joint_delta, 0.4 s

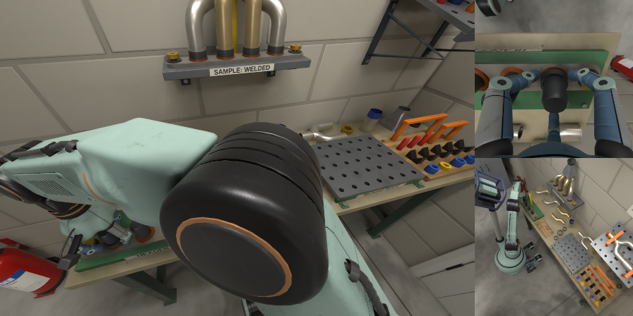R joints -56 25 77 -12 70 -1, 348 451 808, 0 1 -100, 50 87 1, 50, tips 0 -33 147, 29 17 147, -28 16 147. Torso joints 9. Base. Head -14 45. Camera 103 190 1259, 69 -18 -70, -25 -97 0

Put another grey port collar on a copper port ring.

R497496493500511501504t500499500i502501500m499501500 B500500500
